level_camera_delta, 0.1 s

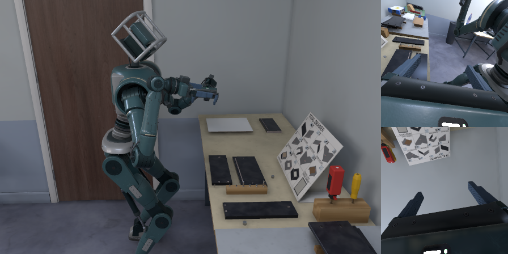R 53 369 1354, 91 24 33, -33 -5 94, 110. L 67 541 1765, -23 24 -94, -97 -2 23, 110. Base. Camera 829, 0 36 93, 100 1 0

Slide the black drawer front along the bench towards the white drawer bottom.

R500500500500500500500 L500500500 B511465503
